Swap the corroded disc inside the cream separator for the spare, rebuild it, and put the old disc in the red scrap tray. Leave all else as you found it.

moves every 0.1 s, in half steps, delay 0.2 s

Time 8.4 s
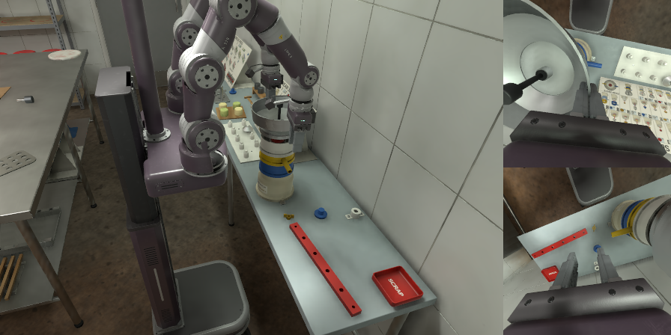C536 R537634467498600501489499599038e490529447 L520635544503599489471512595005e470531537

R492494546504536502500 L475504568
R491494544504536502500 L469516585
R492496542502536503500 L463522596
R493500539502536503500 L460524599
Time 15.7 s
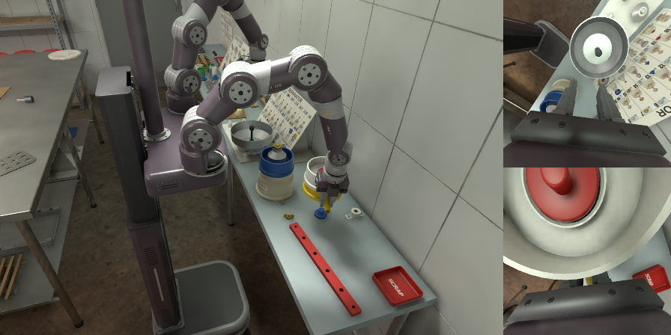C536 R569685449500599515600501492019e536566440 L508643575498600494574505567042e471535550

R535572445501512497500 L531500406501538497500
R525576460501508497500 L531500406499538498500
R515568475 L531500406499536498500
R507556489 L529500407501536497503
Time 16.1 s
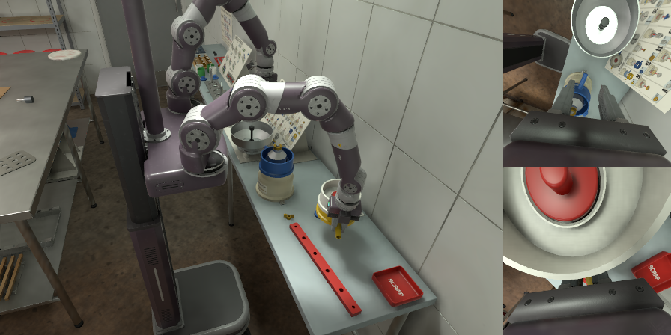C536 R577701436502599515599501483019e542582432 L515643555498600497590503543045e473534541

R501536497 L529500407501538497500
R498520501 L529502407499538498500
R498508501 L528508412499538498500
R498502501 L525516423498536497500
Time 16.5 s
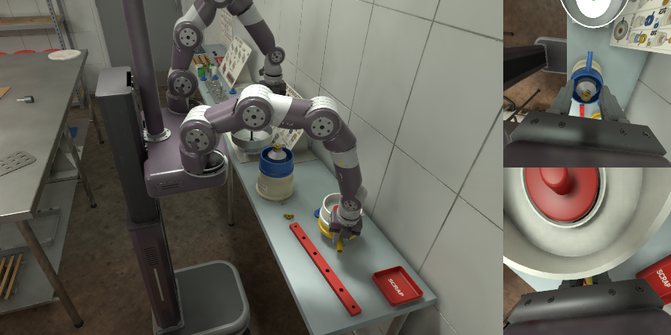C536 R578710435502599514599500483019e544591430 L522643535498600499599502516048e476534532

Re498502501 L519532438498536497500e539516471
L515544454501536497500
L509548472501530497500
L504546486499522498500
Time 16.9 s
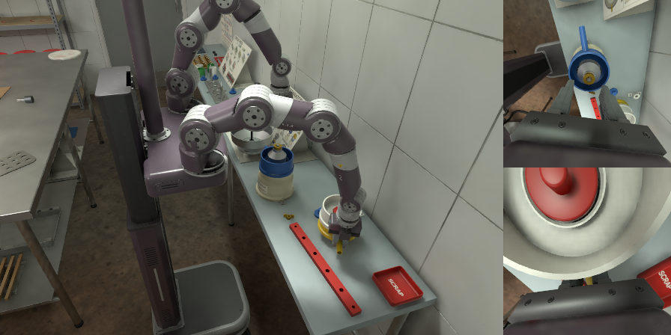C536 R578710435502599514599500483019e544592430 L526648522499600500600501491048e481537526

L500534496499512498500
L497522499
R498496501 L497512499
L497506499499500498500
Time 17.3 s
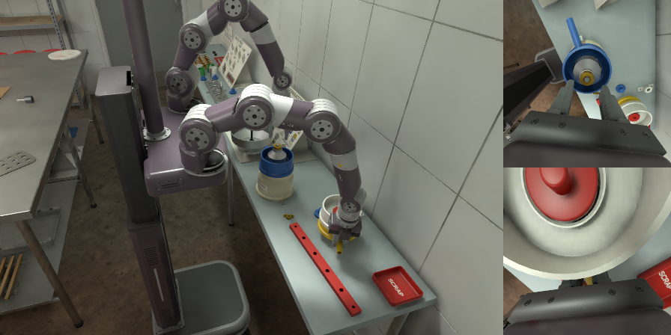C536 R578711435502599514599500483019e544592430 L527657519499600500597501478048e488542523

hold
hold
hold
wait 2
R499496505 L496500505
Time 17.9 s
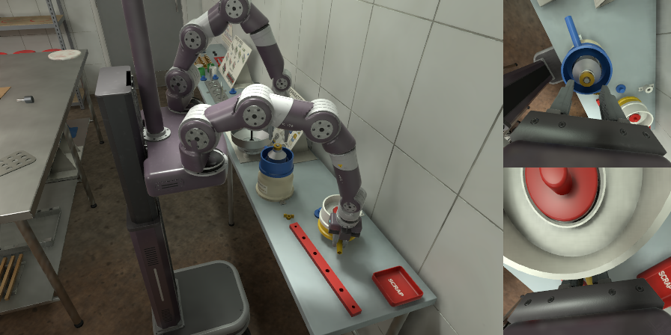C536 R578711435502599514599500483019e544592430 L527658519500600500597500478048e489543523

R497496506 L495500507
hold
hold
hold
R499508498 L498510504
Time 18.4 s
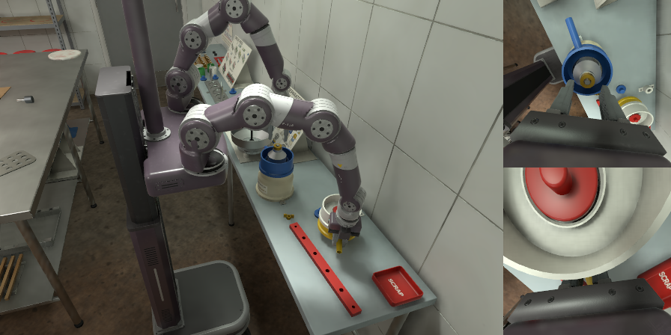C536 R578711435502599514599500483019e544591431 L527658520500600500597500478048e489543524

R498522497 L497524506
R496528498 L497534506
R498526501 L497536502
R498522501 L497532502
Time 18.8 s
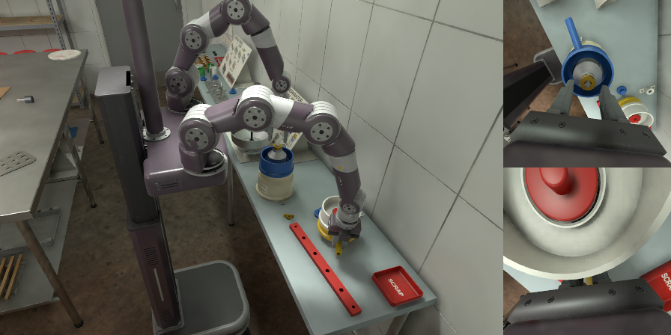C536 R578714435502599515599500483019e545596430 L527662521500600500597500478048e492546524

R498516501 L497522502
R498506501 L497510502
hold
hold
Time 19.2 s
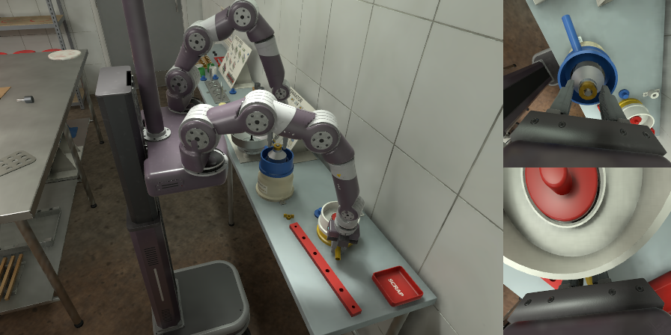C536 R578719435502599515599500483019e545600430 L527668521500600500597500478048e495549524

R497496502500500500519 L497498499500500500472
hold
R498498501
L497500502
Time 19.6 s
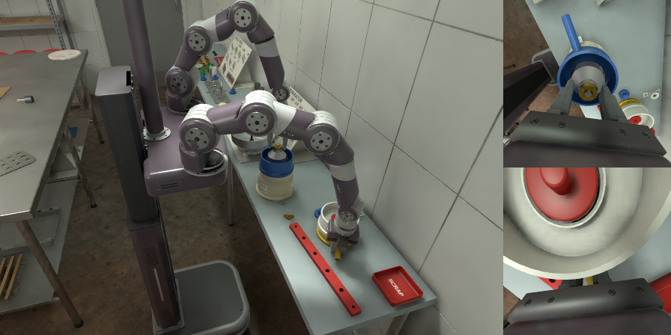C536 R578719435502599514599500483038e545600430 L527668521500600500597500478032e495549523

hold
hold
R496484493 L497500502500454500500
R495466487 L497500502500408500500
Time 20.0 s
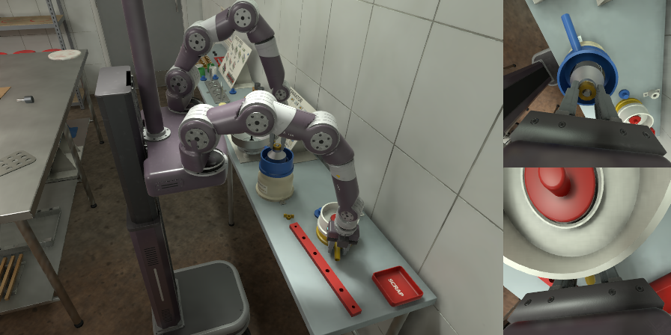C536 R578719435502599515599500483038e545600430 L527668521500600500597500478032e495549523

R495446491 L497500502500392500500
R496430498 L497500502500392500500
R498412501 L497500502500392500500
R497398502 L498500504500392500500
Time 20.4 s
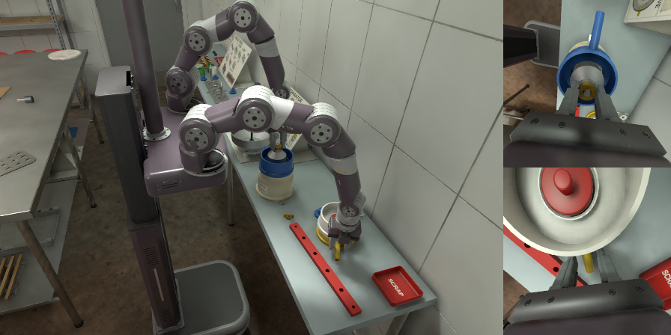C536 R577709432503599515599500483038e544590429 L527668521500600500587500550032e495549523

R497398502 L498500504500392500500
R497406502 L498500504502392499500
R498426501 L498500504502390499500
R499446503 L498500504502390499500
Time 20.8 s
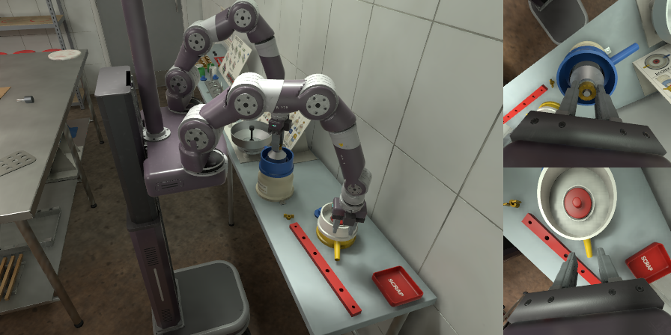C536 R577688432503599514599499483038e538572430 L527668520499600499523501597032e495549524

R498462504500494500500 L498500504502392499500
R497470502500486500500 L499500505502392499500
R497464502498478501500 L499500505503392501500
R497454502497470499500 L498500504501392502500
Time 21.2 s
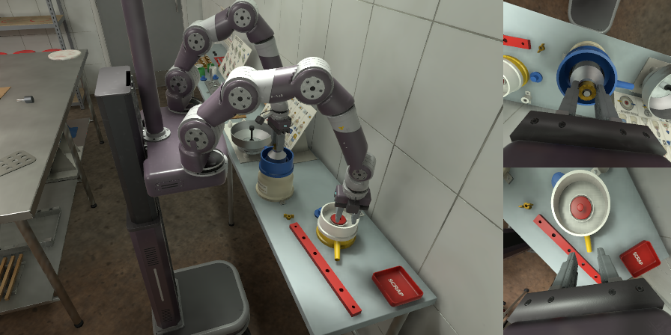C536 R577679432502599515599499488038e535565430 L527668520500600499444501583032e495549524

R495448503498466497500 L496500505500392500500
R491448505499464498500 L496500505500392500500
R489450504499462498500 L496500505501392502500
R487452505497462499500 L496500505501390502500
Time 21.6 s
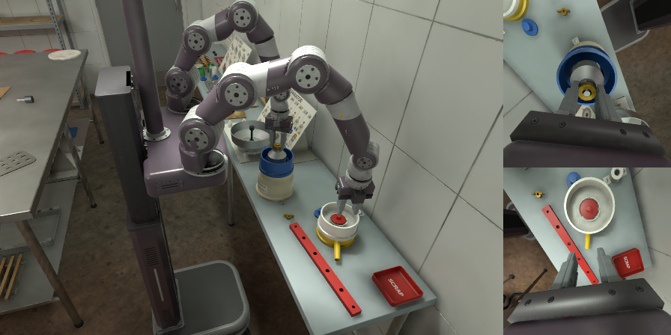C536 R577668433500599513599498512038e531558431 L527668520500600499401500515032e495549524

R483454507496464498500 L496500505501390502500
R480456509498464497500 L496500505501392502500
R477458511499462498500 L495500503503392501500
R476460510497462499500 L495500503503398501500
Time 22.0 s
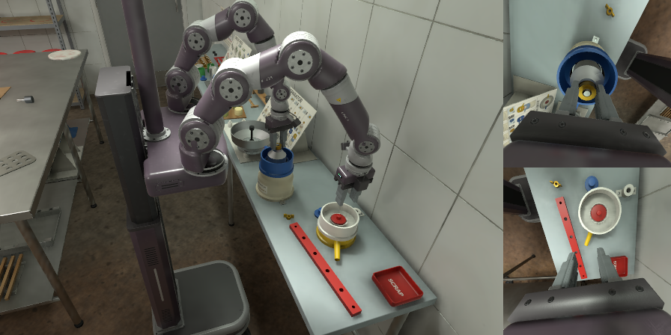C536 R574659434499599511592496540038e526551433 L527668520500600499422499438032e495549524

R474462511497464499500 L495500503500438500500
R469466514499464498500 L496500505500478500500
R465468516499462498500
R462470515499462498500 L495500503
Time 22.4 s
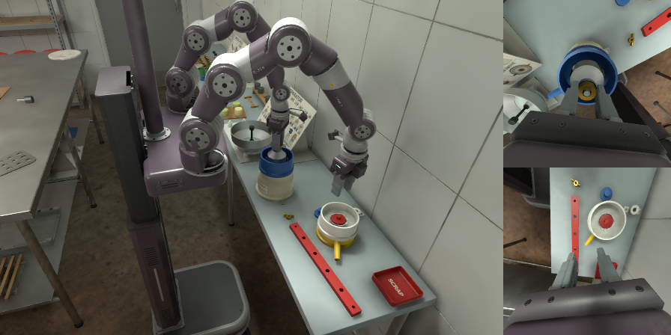C536 R568651436498600509577496564038e520545435 L527668521500600499461499408032e494549524

R461472516499464498500
R457474518497464499500
R454476520496464498500
R452478521498464497500
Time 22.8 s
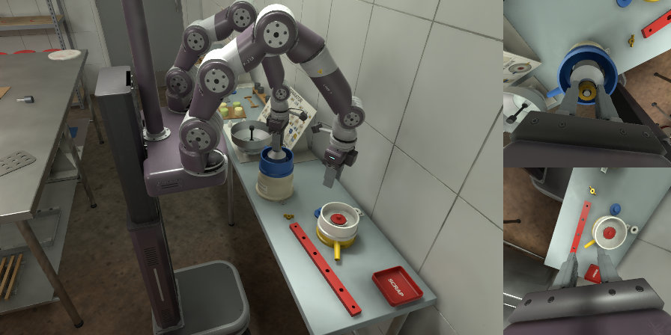C536 R560645439497600507555496583038e512539438 L527668520500600499461499408032e494549524

R452480521499464498500
R449480520497462499500
R449482520497462499500
R450484522499464498500
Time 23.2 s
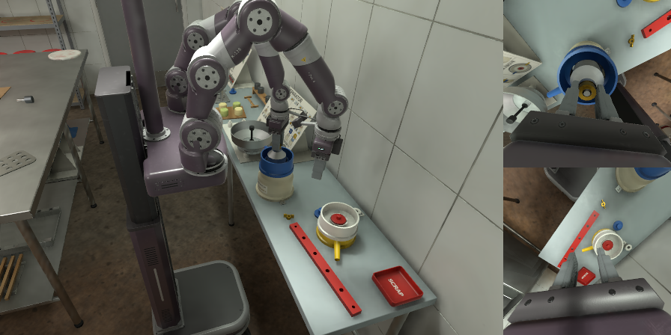C536 R551641443498600505533496594038e505535439 L527668520500600499461499408032e494549524

R454488520499464498500
R457492518497464499500
R462500515497462499500
R469506514499464498500
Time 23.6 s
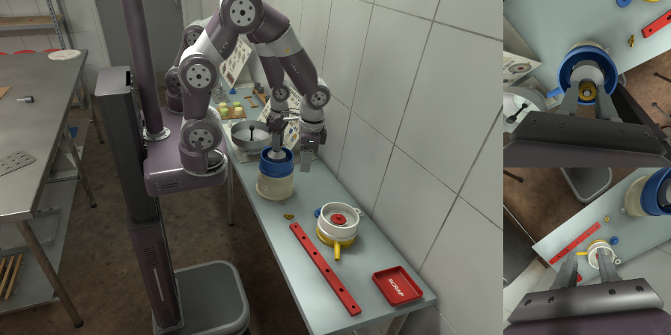C536 R542638447499600502505498600038e495531441 L527668521500600499461499408032e494549524

R475512512499466498500
R480516509499470498500
R485514506499478498500
R490512503500488500500
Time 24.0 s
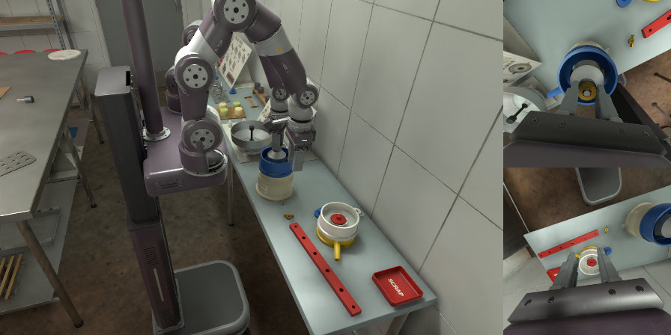C536 R535641450500600500476500597038e491530443 L527668521500600499461499408032e494549524

R490520503500494500500
R489530504
R490528503
R495520503
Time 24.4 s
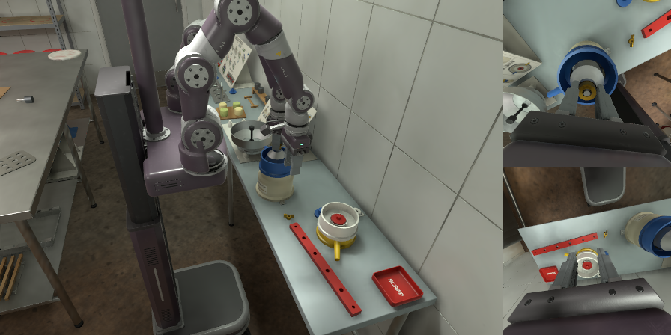C536 R534646451500600500470500595038e494532444 L527668521500600499461499408032e494549524

R497510502
R498504501
hold
hold
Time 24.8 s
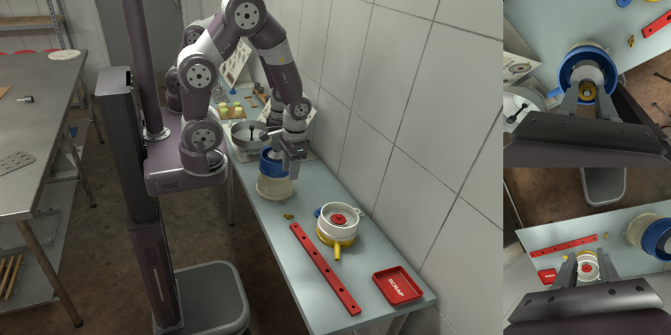C536 R533649451500600500470500595038e496533444 L527668521500600499461499408032e494549524

hold
L495500503503502501510
hold
hold
hold
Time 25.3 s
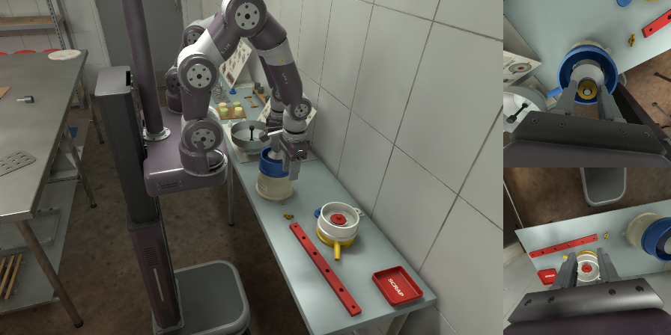C536 R533650451500600500470500595038e496533444 L527668521500600500461500408042e494549524

L500498500500524500500
L500500500500568500500
L498500501500598500500
L497498499500606500500
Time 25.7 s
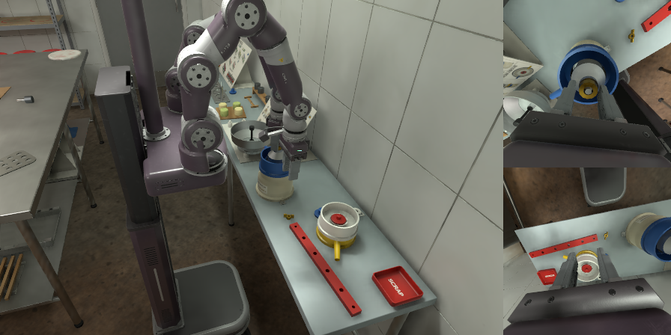C536 R533649451500600500470500595038e496533444 L527668521500600500440500420042e495549524

L497496499500606500500
L497498499500606500500
L498500501500606500500
L498500501500606500500
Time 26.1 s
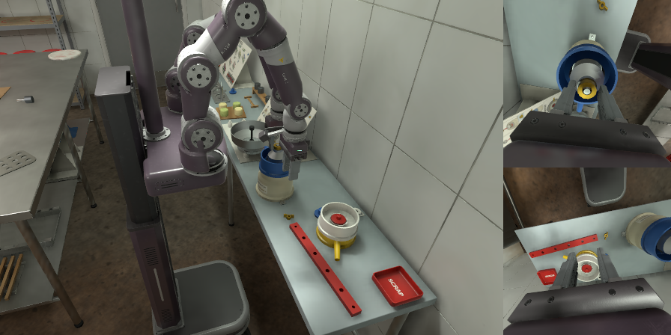C536 R533649451500600500470500595038e496533444 L527668521500600500401500488042e495549523

L497498502500606500500
L497498502500606500500
L497498499500606500500
L497498499500606500500
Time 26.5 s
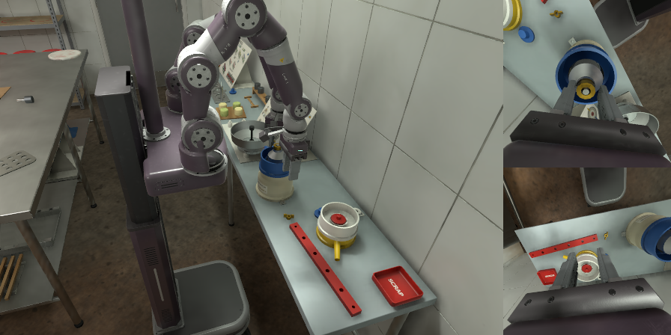C536 R533650451500600500470500595038e497533444 L527668521500600500422500563042e494549524

L497498499500608500500
L498500501500608500500
L498500501500606500500
L498498501500606500500
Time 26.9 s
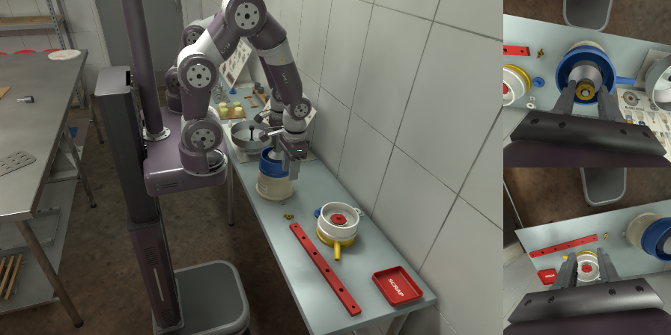C536 R533650451500600500470500595038e497533444 L527668521500600500493500600042e494550524

L497498499500606500500
L497498499502606499500
L498498501501606497500
L498498501500606500500
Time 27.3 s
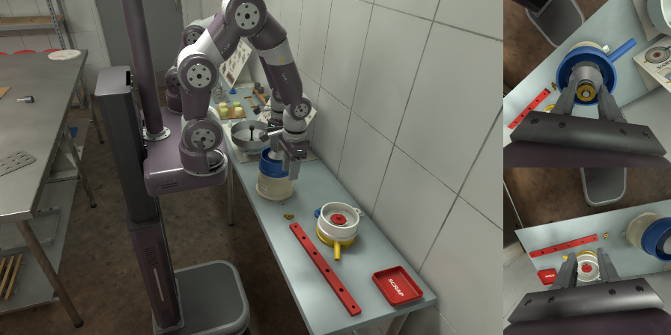C536 R533649451500600500470500595038e497533444 L527668521499600500559500581042e494550524

L498498501500608500500
L498498501500608500500
L497498499500606500500
L497498499502606499500
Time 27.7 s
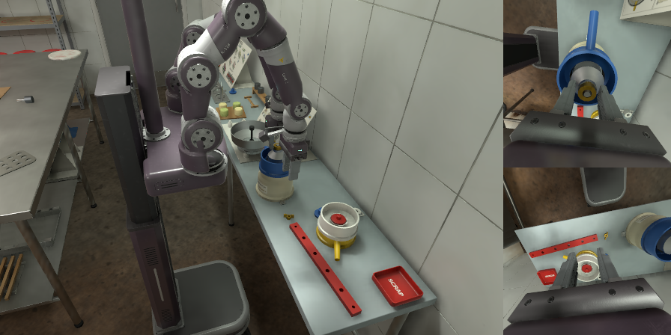C536 R533650451500600500470500595038e497533444 L527668521500600500600500503042e494550524

L497498499502606499500
L498498501500606500500
L498500501500606500500
L498500501500606500500
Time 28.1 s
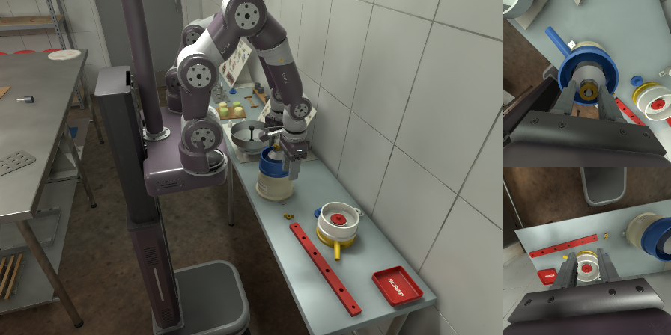C536 R533649451500600500470500595038e496533444 L527668521500600500578500437042e494550523

L498498501500582500500
L498498501499540498500
L496498500
L496498500500500500500
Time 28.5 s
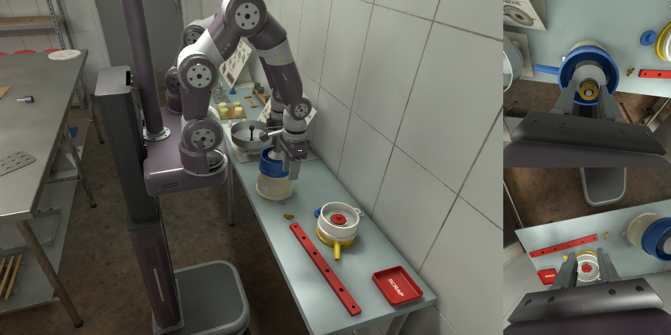C536 R533650451500600500470500595038e497533444 L527668521500600500521500402042e494550524

L497498499500500500478
hold
hold
hold
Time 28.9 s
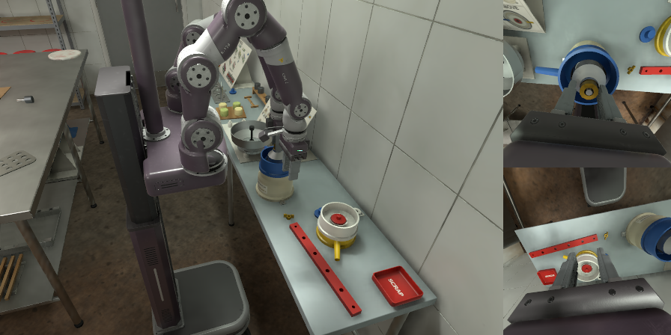C536 R533650451500600500470500595038e497533444 L527668521500600500521500402032e494550524

L498498501500474500500
L498498501500432500500
L498498501500404500500
L498498501499394498500
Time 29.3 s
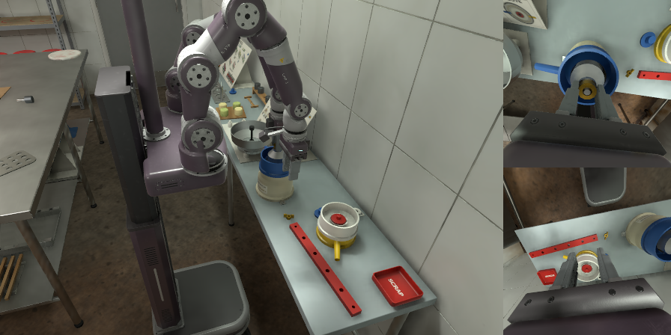C536 R533650451500600500470500595038e497533444 L527668521500600500543500410032e494550524

L498498501499394498500
L497498502500394500500
L497498502500394500500
L497500502500392500500
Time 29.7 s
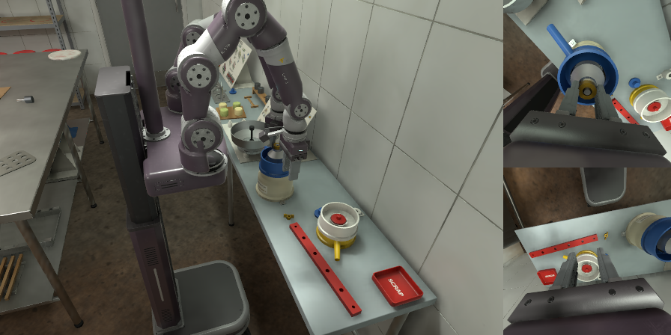C536 R533650451500600500470500595038e497533444 L527668521500600500591500459032e494550524

L497500502502392499500
L497500502502394499500
L498500504500394500500
L498500504500394500500
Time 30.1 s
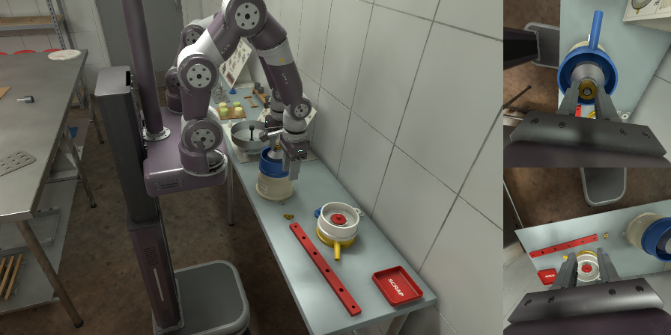C536 R533650451500600500470500595038e497533444 L527668521500600500593500538032e494550524

L498500504502394499500
L497500502502392499500
L497500502502392499500
L498500504502394499500
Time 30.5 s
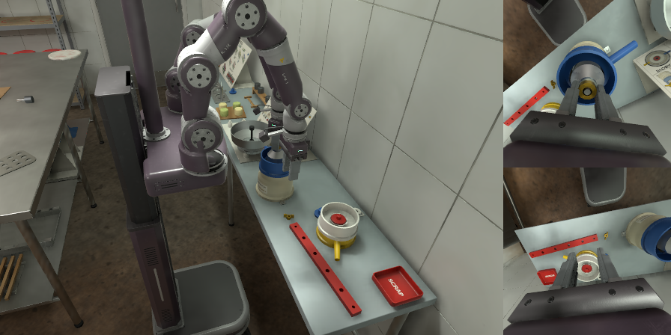C536 R533650451500600500470500595038e497533444 L527668521499600499527501596032e494550524

L498500504502394499500
L498500504502394499500
L497500502503394501500
L497498502503394501500
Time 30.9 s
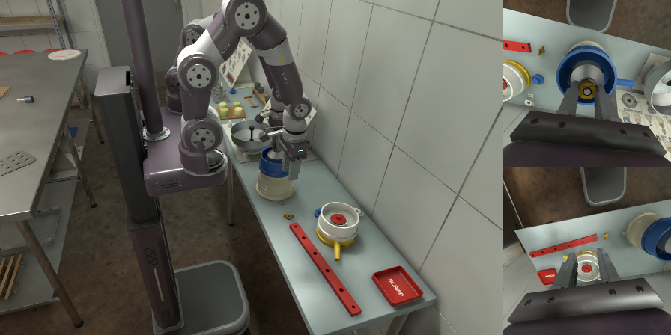C536 R533650451500600500470500595038e497533444 L527668521500600499449501586032e494550524

L495498503501394502500
L495498503500392500500
L495498503500392500500
L497498502501394502500
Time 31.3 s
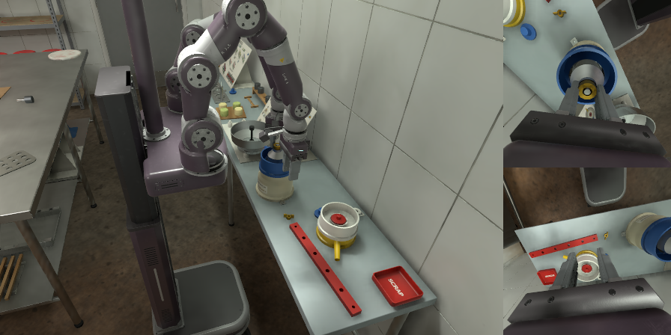C536 R533650451500600500470500595038e496533444 L527668521500600499403500522032e494550524

L497498502501394502500
L497498502501394502500
L497498502500394500500
L497498502502394499500
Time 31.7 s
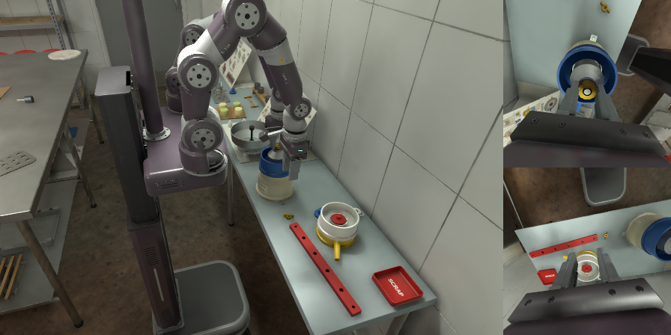C536 R533650451500600500470500595038e496533444 L527668521500600499416499445032e494550524

L497498502502418499500
L498498501502460499500
hold
hold
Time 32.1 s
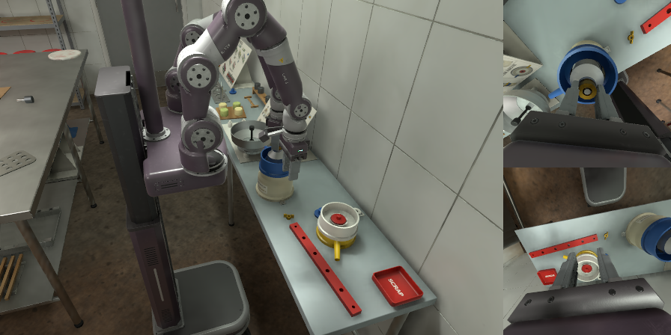C536 R533650451500600500470500595038e497533444 L527668521500600499460500408032e493549524

L499498503500500500510
hold
L497500502502500499500
hold
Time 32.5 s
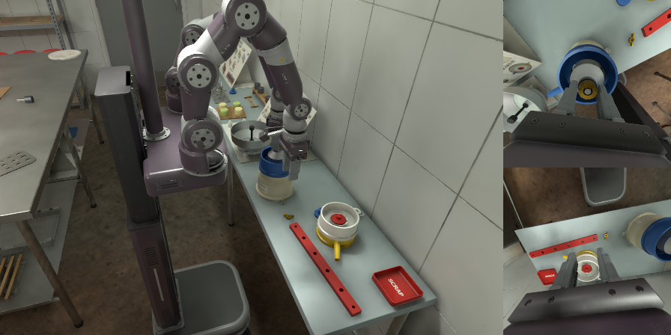C536 R533650451500600500470500595038e497533444 L527668521500600499460499408042e494550524

L497498499500508500500
L498498501500544500500
Re500502500 L498498501500584500500e506496499
L498498501500604500500
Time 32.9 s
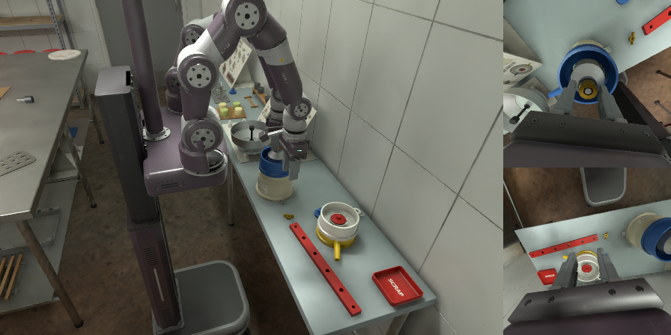C536 R533649451500600500470500595038e496533444 L527668521500600500454500411042e494550524

L497498499500606500500
L497500499500606500500
L497498499500606500500
L498498501500606500500
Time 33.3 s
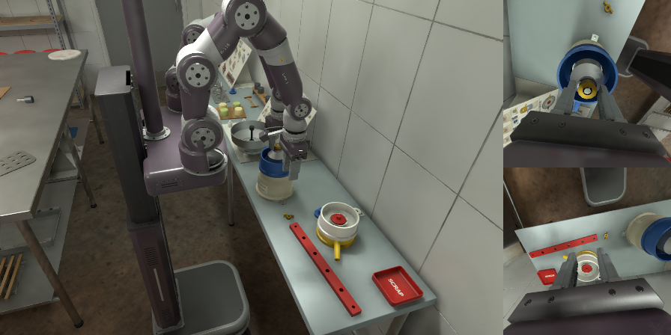C536 R533650451500600500470500595038e496533444 L527668521499600500403499478042e494549524

L498498501499608498500
L498498501499608498500
L496498500502606499500
L497498499502606499500
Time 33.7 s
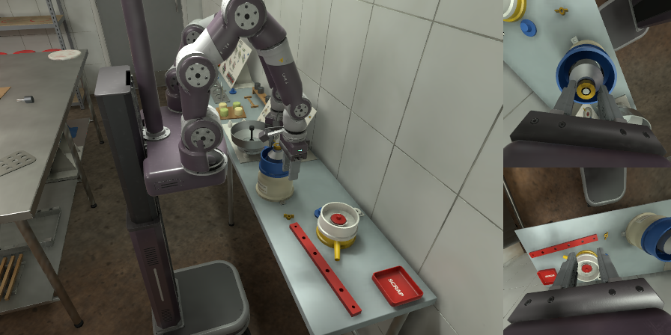C536 R533650451500600500470500595038e496533444 L527668521500600500417500555042e494549524

L497498499500606500500
L498498501500606500500
L498500501500606500500
L498500501500606500500
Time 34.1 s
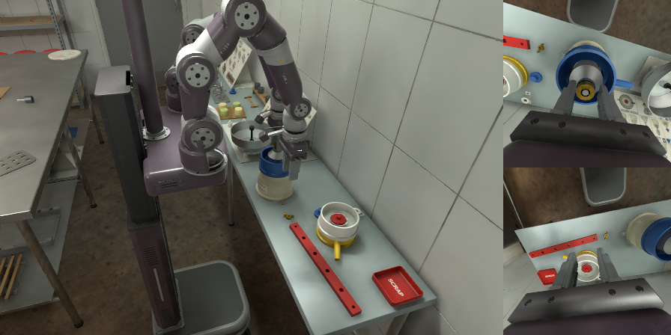C536 R533649451500600500470500595038e496533444 L527668521500600500472500596042e494549524

L497498502502608499500
L496498500502608499500
L497498499500606500500
L497498499500606500500
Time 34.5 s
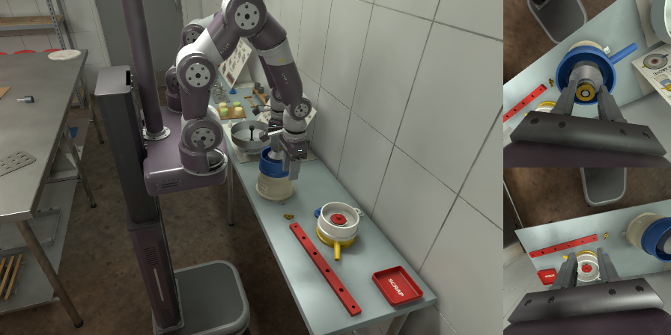C536 R533650451500600500470500595038e496533444 L527668521500600500559500581042e494549524

L498498501502606499500
L498500501502606499500
L497500499500606500500
L497498499500606500500
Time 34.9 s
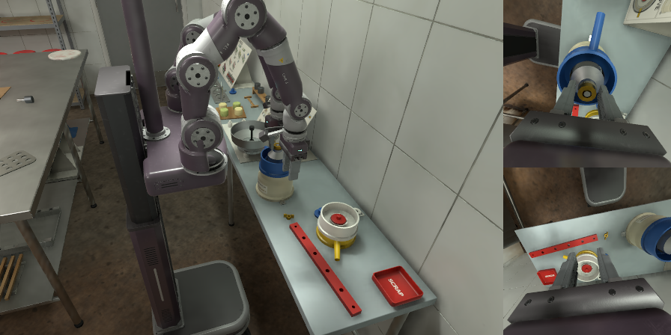C536 R533650451500600500470500595038e496533444 L527668521500600500599500513042e494549524

L498498501502606499500
L498498501502608499500
L497498499500608500500
L497498499500606500500
